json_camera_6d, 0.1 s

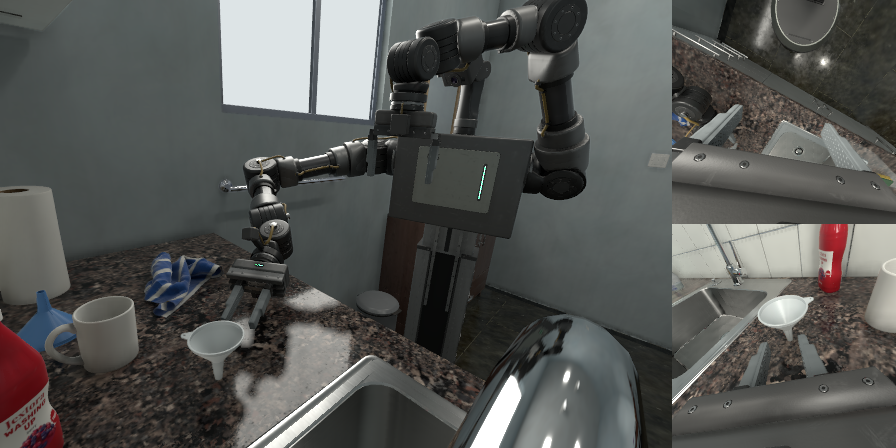R -168 166 554, -16 62 -77, -99 -10 12, 39. L 129 -102 643, -7 95 29, 89 19 -41, 110. Camera 396, 7 -95 -29
{"right": {"position": [-0.168, 0.166, 0.554], "rotation": [0.009, -0.780, -0.626, -0.988, -0.105, 0.117], "gripper": 0.039}, "left": {"position": [0.129, -0.102, 0.643], "rotation": [0.451, -0.232, 0.862, 0.890, 0.189, -0.415], "gripper": 0.110}}

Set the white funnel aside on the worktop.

{"right": {"position": [-0.170, 0.171, 0.549], "rotation": [0.009, -0.780, -0.626, -0.988, -0.105, 0.117], "gripper": 0.036}, "left": {"position": [0.129, -0.102, 0.643], "rotation": [0.451, -0.232, 0.862, 0.890, 0.190, -0.415], "gripper": 0.110}}
